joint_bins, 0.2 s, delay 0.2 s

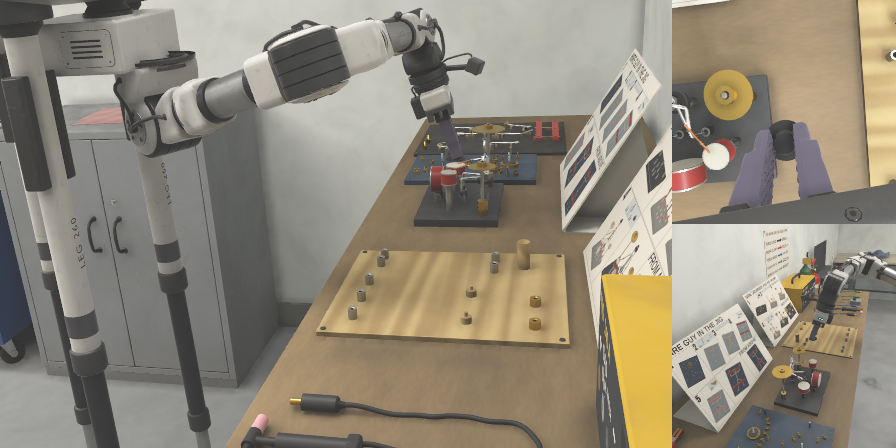R joints 32 107 -85 114 90 -83 -103, 697 207 154, 30 4 -95, 12 -99 0, 17. Torso joints 653. Base. Camera 854 -1147 521, -26 90 -34, 97 25 -8

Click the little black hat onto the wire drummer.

104 130 125 105 130 126 120 1 128 128 128 128
